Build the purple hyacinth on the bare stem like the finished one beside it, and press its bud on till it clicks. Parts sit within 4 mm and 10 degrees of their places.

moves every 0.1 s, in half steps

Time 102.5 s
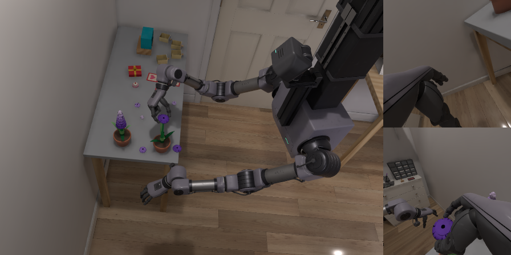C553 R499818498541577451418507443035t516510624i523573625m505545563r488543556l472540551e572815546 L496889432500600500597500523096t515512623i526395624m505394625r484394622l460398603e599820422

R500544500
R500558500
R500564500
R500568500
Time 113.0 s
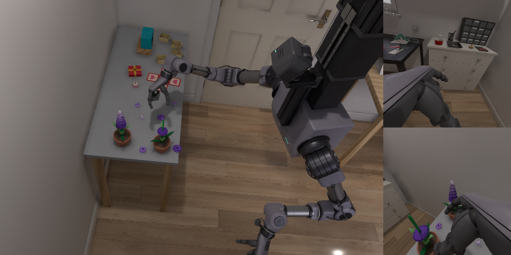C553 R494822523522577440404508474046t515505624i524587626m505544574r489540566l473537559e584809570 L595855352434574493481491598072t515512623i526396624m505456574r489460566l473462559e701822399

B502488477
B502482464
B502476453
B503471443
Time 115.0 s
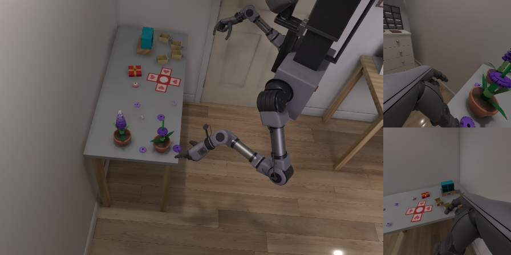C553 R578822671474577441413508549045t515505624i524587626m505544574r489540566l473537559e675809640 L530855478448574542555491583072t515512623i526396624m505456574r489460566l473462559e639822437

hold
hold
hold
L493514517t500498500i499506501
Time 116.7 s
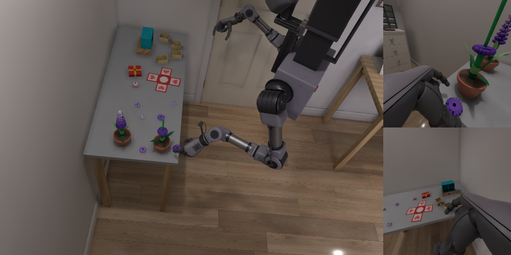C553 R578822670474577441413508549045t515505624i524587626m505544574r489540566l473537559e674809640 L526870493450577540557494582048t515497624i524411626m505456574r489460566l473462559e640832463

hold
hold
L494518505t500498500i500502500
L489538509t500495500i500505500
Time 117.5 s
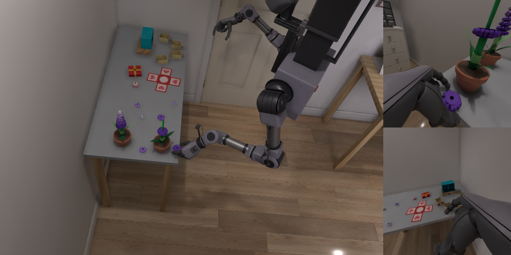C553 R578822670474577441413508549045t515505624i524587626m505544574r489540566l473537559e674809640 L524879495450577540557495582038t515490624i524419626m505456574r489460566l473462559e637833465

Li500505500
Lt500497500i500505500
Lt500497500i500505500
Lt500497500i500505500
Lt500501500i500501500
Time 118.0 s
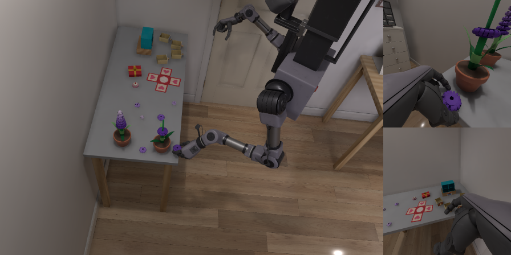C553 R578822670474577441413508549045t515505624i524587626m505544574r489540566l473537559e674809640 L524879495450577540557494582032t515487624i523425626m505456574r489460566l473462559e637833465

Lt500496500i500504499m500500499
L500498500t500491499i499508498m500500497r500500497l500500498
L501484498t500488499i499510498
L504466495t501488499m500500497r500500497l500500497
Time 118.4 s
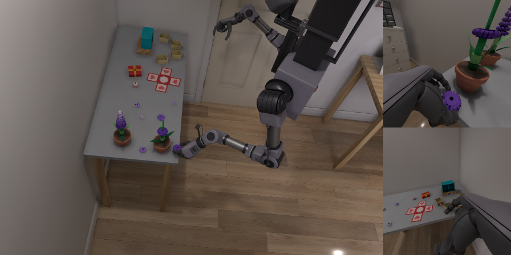C553 R578822670474577441413508549045t515505624i524587626m505544574r489540566l473537559e674809640 L524879495450577540557494582030t515486624i523426625m505456572r489460564l473462558e637833465

L505444485499496502500t502487499i499511498m500500497r500500497
L503428478500492500500m500500497l500500498
L501412475500490500500m500500497r500500497l500500498
L500404479500488500500i499512498m500500497r500499497l500500498
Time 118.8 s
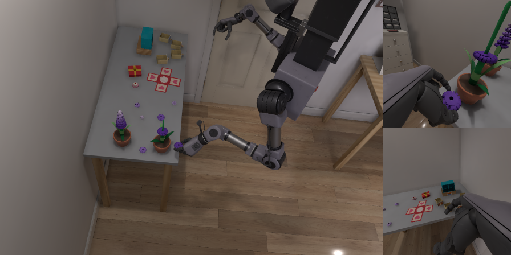C553 R578822670474577441413508549045t515505624i524587626m505544574r489540566l473537559e674809640 L524865491448576538554494584029t514485624i523426625m505456568r489460560l473462555e638833462

L497394482500486500500
L493394489500488500500m500500497r500499497l500499498
L487392496500488500500
L483394501500490500500
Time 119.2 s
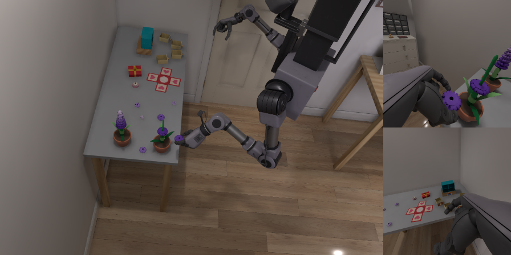C553 R578822670474577441413508549045t515505624i524587626m505544574r489540566l473537559e674809640 L523843488445576534546494588029t514485624i523427625m505456565r488459557l473461553e632835466

L477394507500490500500m500499498r500499499l500499499
L471396512500492500500
L461402519
L449414524501496498500
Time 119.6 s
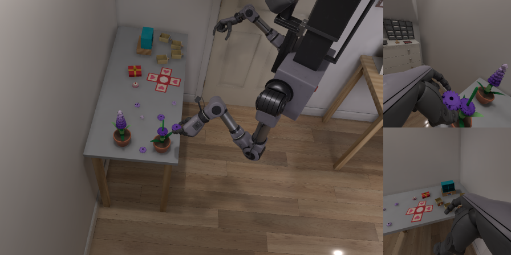C553 R578822670474577441413508549045t515505624i524587626m505544574r489540566l473537559e674809640 L519824489443576531542494591030t514485624i523427625m505455563r488458556l472461552e613839478

L440434525501498498500
L438460525500502500500
L446488519
L459504512500502500500
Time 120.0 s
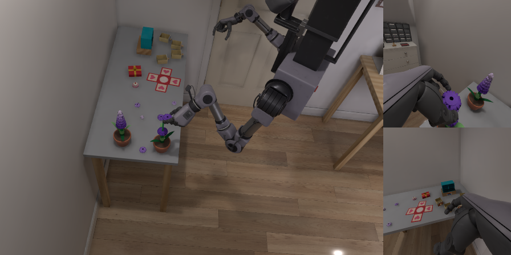C553 R577822670474577441413508549045t515505624i524587626m505544574r489540566l473537559e674809640 L506812495444577531542493591030t514485624i523427625m505455563r488458556l472461552e593836485

L477508506
L491504501
hold
hold
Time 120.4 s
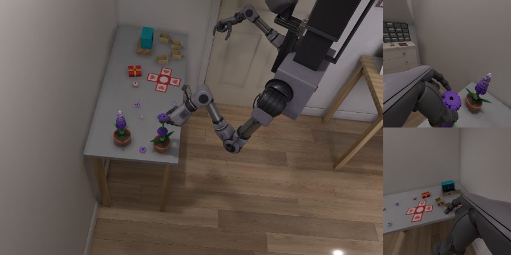C553 R578822670474577441413508549045t515505624i524587626m505544574r489540566l473537559e674809640 L503813496444577532542493590030t514485624i523427625m505455563r488458556l472461552e591836484

hold
L497508501
L497516501
L497522501
L500526500
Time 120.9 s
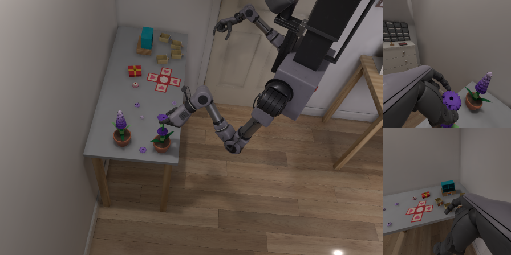C553 R578822670474577441413508549045t515505624i524587626m505544574r489540566l473537559e674809640 L502816496444577532542493590030t514485624i523427625m505455563r488458556l472461552e593836483

L500536500t503488499r500499500l500499499
L500548500
L500562500
L500568500
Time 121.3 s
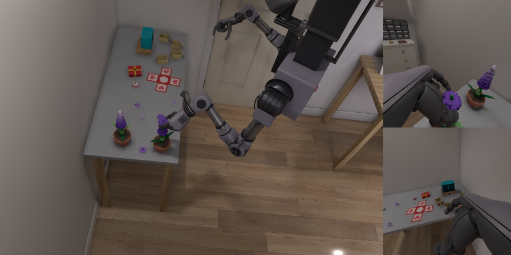C553 R578822670474577441413508549045t515505624i524587626m505544574r489540566l473537559e674809640 L502825496444577532542493590030t516486625i523427625m505455563r488457556l472460551e599838480

L500566500
L500556500
L500540500
L500526500
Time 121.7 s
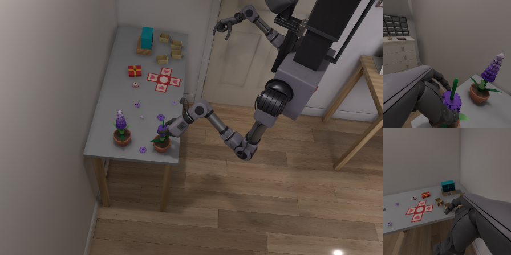C553 R578822670474577441413508549045t515505624i524587626m505544574r489540566l473537559e674809640 L502836496444577532542493590030t516486625i523427625m505455563r488457556l472460551e606838476

L500512500
hold
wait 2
Lt501494499i500506499
L500498500t499500500i500501500
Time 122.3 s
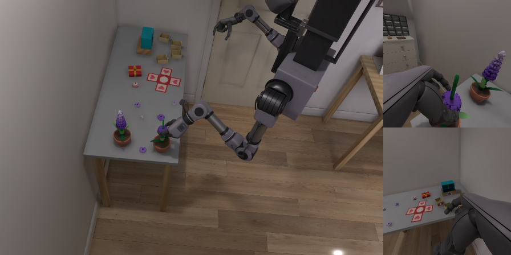C553 R578822670474577441413508549045t515505624i524587626m505544574r489540566l473537559e674809640 L502839496444577532542493590030t516486625i523427625m505455563r488457556l472460551e607838476

Lt500501500i500499500
hold
Lt501500500i500499500
L502496501t500501500i500499500
L508482502t500505500i500495500m500500501
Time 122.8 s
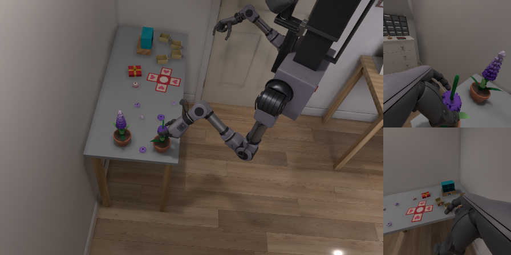C553 R578822670474577441413508549045t515505624i524587626m505544574r489540566l473537559e674809640 L502838496444577532542493590033t516488625i523424626m505455563r488457556l472460551e607838476

L515468505t500507500i501490500m500501505r500502504l500501504
L524464505t500507500i501490500m500502507r500501505
L530468505500504500500t500503500m500501507r500501505l500501504
L538476506500514500500m500500506r500501505l500501504
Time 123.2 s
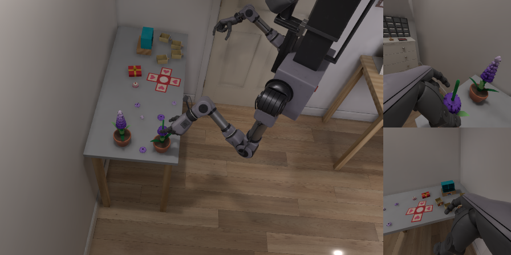C553 R577822670474577441413508549045t515505624i524587626m505544574r489540566l473537559e674809640 L506832497444577532542493590044t515495625i524414626m505457569r488458560l472461554e608839480

L544486507500524500500t500499500r500501505l500501504
L545494512500532500500m500500503r500501504l500501503
L543500516500536500500l500501502
L537506522500536500500
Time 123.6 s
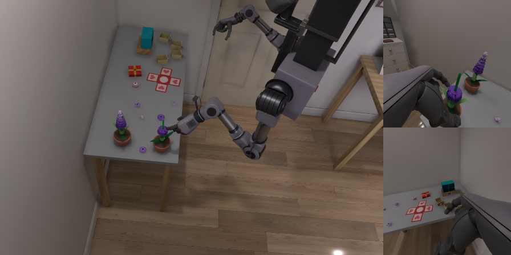C553 R578822670474577441413508549045t515505624i524587626m505544574r489540566l473537559e674809640 L516830500452577543560493580044t515494625i524413626m505457574r489460566l473462559e618838478

L533510527500538500500
L527516535500540500500
L521522542500540500500
L512530550500540500500
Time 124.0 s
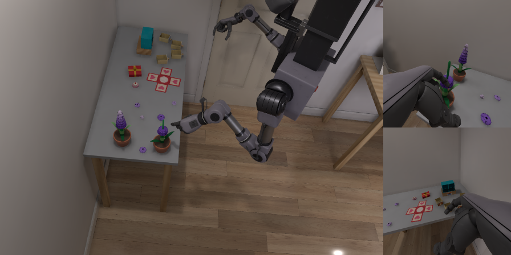C553 R578822670474577441413508549045t515505624i524587626m505544574r489540566l473537559e674809640 L522833507465577554580494560044t515494625i524413626m505457574r489460566l473462559e625837474

L504536560502540501500
L489546570502538501500
L474556578500536500500
L459562579500530500500
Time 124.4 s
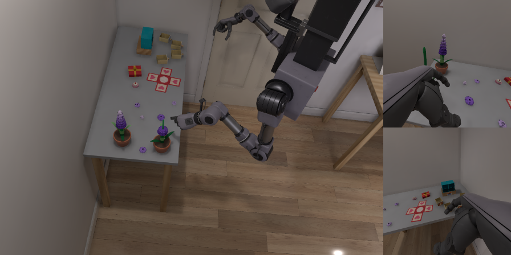C553 R578822670474577441413508549045t515505624i524587626m505544574r489540566l473537559e674809640 L521842521481577561593494536044t515494625i524413626m505457574r489460566l473462559e624838477

L449568576500524500500
L439572569502518501500
L431570560501510503500
L426572550
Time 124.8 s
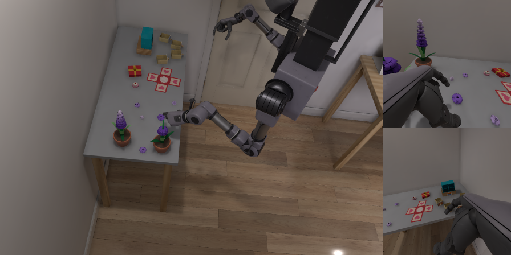C553 R578822670474577441413508549045t515505624i524587626m505544574r489540566l473537559e674809640 L512854534489576564597494524044t515494625i524413626m505457574r489460566l473462559e614839483

L429570541499498502500
L444562527500494500500
L462548515
L482526505498496499500
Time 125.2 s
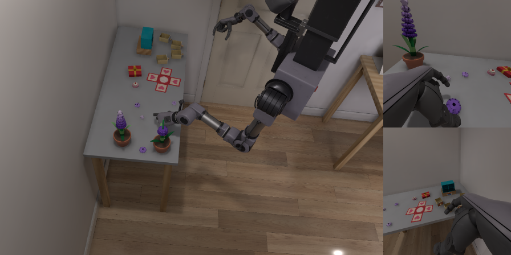C553 R577822670474577441413508549045t515505624i524587626m505544574r489540566l473537559e674809640 L498869542488576564597494525044t515494625i524413626m505457574r489460566l473462559e604838488

hold
hold
hold
L498520506t500499500i500504500
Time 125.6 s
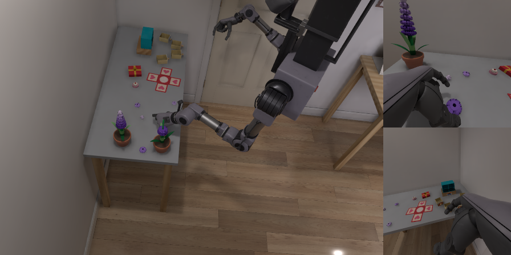C553 R578822670474577441413508549045t515505624i524587626m505544574r489540566l473537559e674809640 L497870542488577563597494525044t515494625i524413626m505457574r489460566l473462559e604838488

L498538512t500497500i500505500
L499548516i500505500
L497542516i500505500
L497528510t499498500i499505500
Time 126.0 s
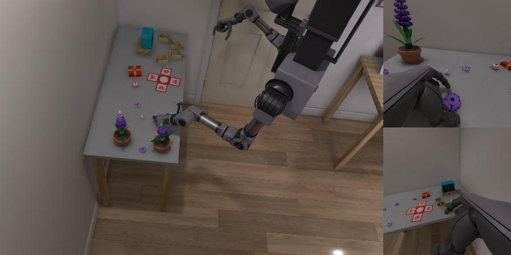C553 R578822670474577441413508549045t515505624i524587626m505544574r489540566l473537559e674809640 L497878545488577563597494525039t516492625i524419626m505457574r489460566l473462559e603838491

Li499505500
Lt500498500i500505500
Lt500498500i499505500
Lt500497500i499505500
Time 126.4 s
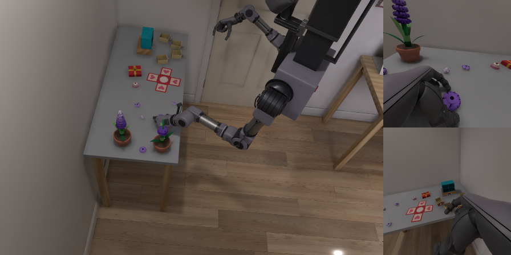C553 R578822670474577441413508549045t515505624i524587626m505544574r489540566l473537559e674809640 L497879545488577563597494526034t515490625i523425626m505457574r489460566l473462559e603837491

Lt500496500i499505500
Lt500496500i499505500
Lt500495500i499505500
Lt500497499i500503499
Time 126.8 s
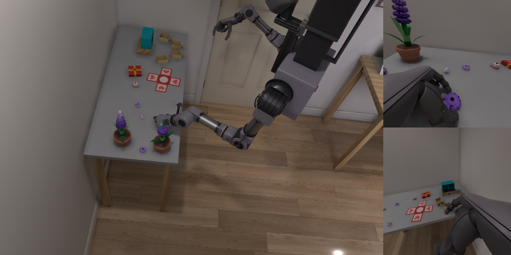C553 R578822670474577441413508549045t515505624i524587626m505544574r489540566l473537559e674809640 L497879545488577563597494526028t515487625i522430626m505457574r489460566l473462559e603837491

Lt501493499i500507498m500500498r500500498l500500499
L500496500t501489499i499511497m500500497r500500497l500500497
L500482500500498500500t501488499m500500497r500500497
L497462497t501487498i499512497m500500497r500500497l500500497
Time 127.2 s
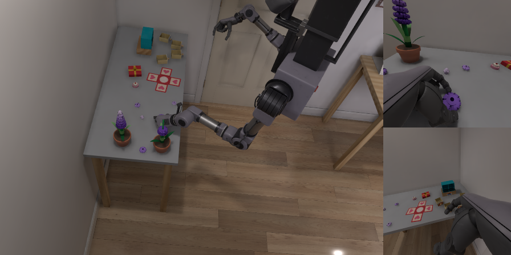C553 R578822670474577441413508549045t515505624i524587626m505544574r489540566l473537559e674809640 L497878545487577563596494526027t514485624i522431625m505457572r489460563l473462557e603837491

L487436494502494501500m500500497r500500497l500500498
L476416488502490501500t502488499m500500497r500500497l500500498
L471400485500484500500m500500497r500500497l500500498
L470392480498480499500
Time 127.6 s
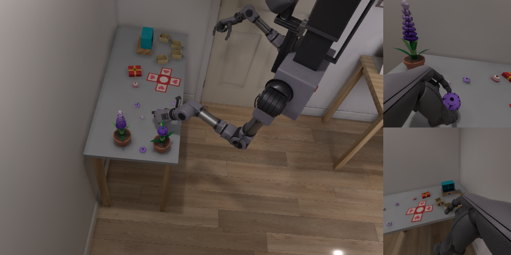C553 R578822670474577441413508549045t515505624i524587626m505544574r489540566l473537559e674809640 L493862543483576562594494533026t514485624i522432625m505457568r489460559l473462554e600837492

L471388478500476500500m500500497r500499497l500499498
L477390474500474500500
L482390469500470500500t503488498m500500497l500499498
L488390463500468500500m500499498r500499499
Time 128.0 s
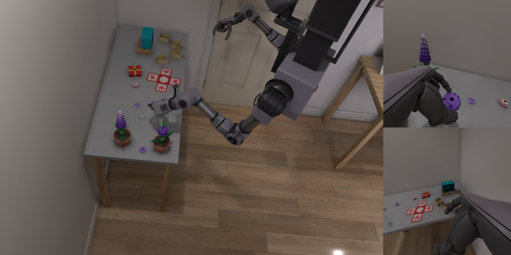C553 R578822670474577441413508549045t515505624i524587626m505544574r489540566l473537559e674809640 L488840537472576558587494549026t514485624i522432625m505457565r488459557l473461552e594835497

L497394457501466498500
L505402449501466498500t502488499m500499499r500499499l500499499
L518408436500462500500
L529424425500460500500
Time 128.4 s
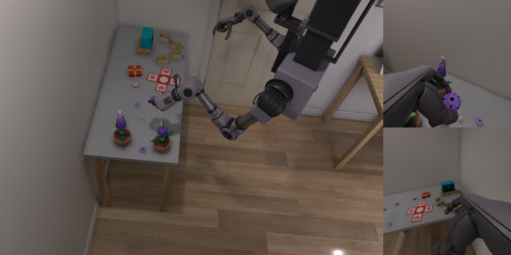C553 R577822670474577441413508549045t515505624i524587626m505544574r489540566l473537559e674809640 L488819526458576550572494569027t515485624i522432625m505455563r488457556l472460551e588832502

L543444415499460497500
L550466407499462497500
L552490405501468498500
L550506407500472500500
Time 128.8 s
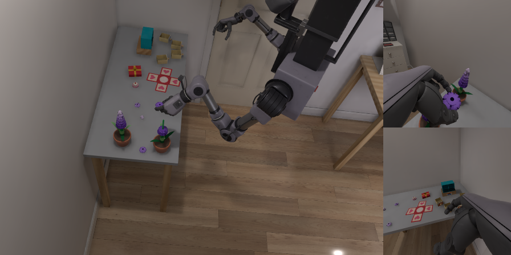C553 R577822670474577441413508549045t515505624i524587626m505544574r489540566l473537559e674809640 L497811508447576538551492586027t515485624i522432625m505455563r488457555l472460551e588834496

L538516424498480499500
L522518448498488499500
L510514476
L502506492501498498500
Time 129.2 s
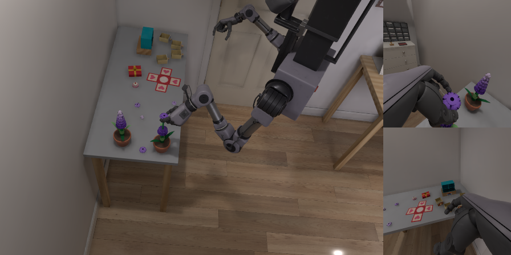C553 R578822670474577441413508549045t515505624i524587626m505544574r489540566l473537559e674809640 L503813496444576532542493590027t515485624i522432625m505455563r488457555l472460551e592836484

hold
hold
hold
L500502500
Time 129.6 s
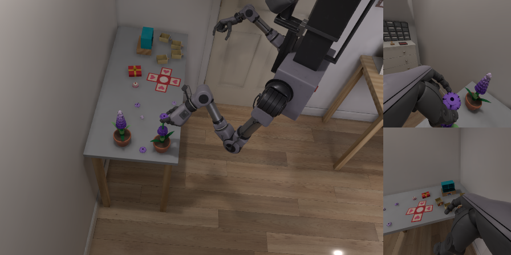C553 R578822670474577441413508549045t515505624i524587626m505544574r489540566l473537559e674809640 L503814496444576532542492590027t515485624i522432625m505455563r488457555l472460551e591836484

L499506497
L495514494
L497520495
L499522497
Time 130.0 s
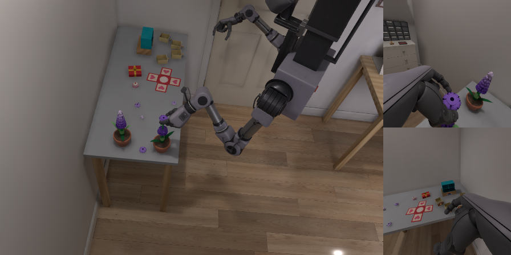C553 R578822670474577441413508549045t515505624i524587626m505544574r489540566l473537559e674809640 L502817495444576532542492590027t515485624i522432625m505455563r488457555l472460551e592836481

L499528502
L499536502
L500548500
L501558498
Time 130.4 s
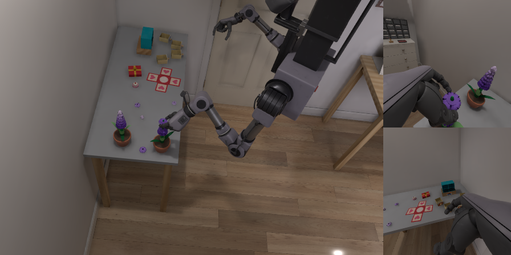C553 R578822670474577441413508549045t515505624i524587626m505544574r489540566l473537559e674809640 L502825495444576532542492590027t515485624i522432625m505455563r488457555l472460551e597837479

L501560498
L502550501
L500534500
L500524500
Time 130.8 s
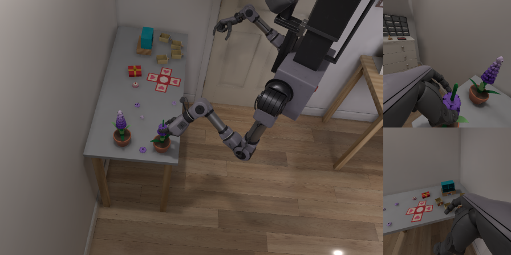C553 R578822670474577441413508549045t515505624i524587626m505544574r489540566l473537559e674809640 L502834495444576532542492590027t515485624i522432625m505455563r488457555l472460551e604838476

hold
L500504500
hold
L500500500
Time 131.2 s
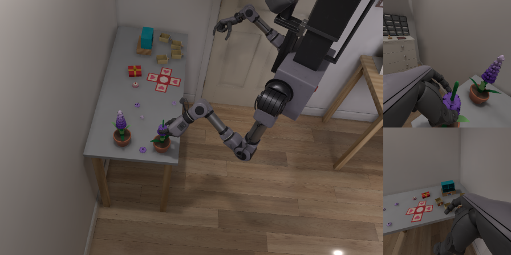C553 R578822670474577441413508549045t515505624i524587626m505544574r489540566l473537559e674809640 L502835495444576532542492590027t515485624i522432625m505455563r488457555l472460551e605838475

Lt501491499i499509498
L500498500t501497500i500503500
Lt500501500i500499500
hold
Lt500501500
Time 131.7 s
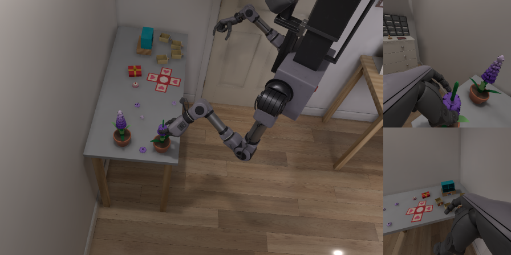C553 R578822670474577441413508549045t515505624i524587626m505544574r489540566l473537559e674809640 L502835495444576532542492590030t515487624i523430626m505455563r488457555l472460551e605838475

L500498500t500501500i500499500
L502494501t500503500i500497500
L508484502t501506500i501491500m500501503r500501503l500501502
L513472504t500507500i501488500m500501507r500501505l500501504
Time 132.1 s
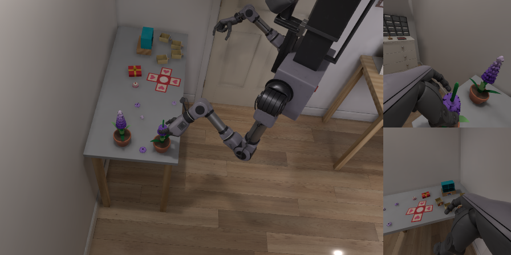C553 R578822670474577441413508549045t515505624i524587626m505544574r489540566l473537559e674809640 L503834495444576532542492590035t515490624i523426626m505456563r488458556l472461551e605838476

L518466503t500504500m500502507r500501505l500501504
L520468498t500501500m500500506r500501506l500501505
L520486481498508499500t500498500i500498500m500500505r500501505l500501505
L519504464497518501500r500501504
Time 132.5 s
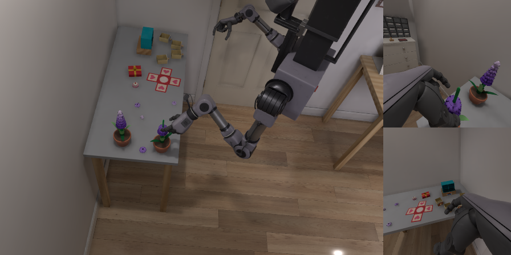C553 R577822671474577441413508549045t515505624i524587626m505544574r489540566l473537559e674809640 L507828495445576533544492590042t515493624i524417626m505457572r489459564l473462557e605838476

L515524450499528502500t500498500
L509536444500534500500
L500546446500536500500r500500501
L493552450500536500500
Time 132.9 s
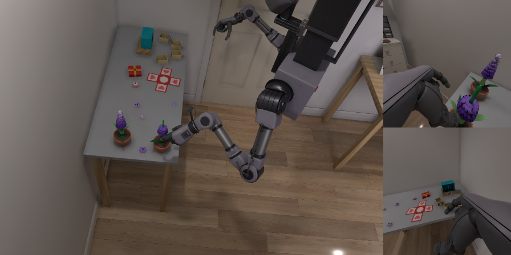C553 R578822670474577441413508549045t515505624i524587626m505544574r489540566l473537559e674809640 L509834484452576543562494578040t515492624i524416626m505457574r489460566l473462559e607826436

L484558455500538500500
L474562461501538498500
L466564468501538498500
L460566475501540498500
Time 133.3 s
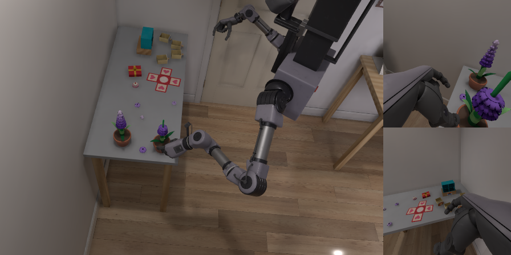C553 R577822670474577441413508549045t515505624i524587626m505544574r489540566l473537559e674809640 L504847477466577554580494559040t515491624i524416626m505457574r489460566l473462559e594793406

L454566479500540500500
L448562484500538500500
L444556493499538502500
L439548502499536502500
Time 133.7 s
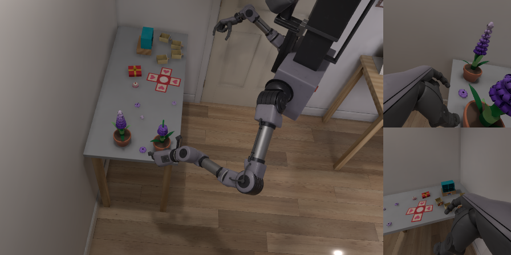C553 R578822670474577441413508549045t515505624i524587626m505544574r489540566l473537559e674809640 L495859474483577561593493535040t515491624i524416626m505457574r489460566l473462559e593799409

L434542511499536502500
L433538521499536502500
L436530530499536502500
L438524539500536500500
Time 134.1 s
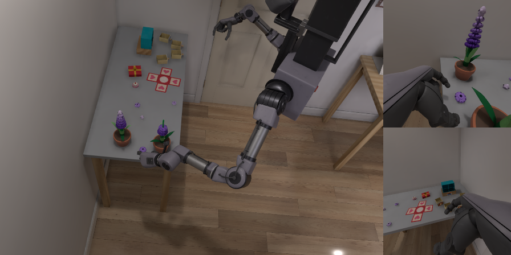C553 R578822670474577441413508549045t515505624i524587626m505544574r489540566l473537559e674809640 L483867478498576564599494510040t515491624i524416626m505457574r489460566l473462559e584810422

L450516541500532500500
L466510536497522501500
L485506521497512501500
L496504507
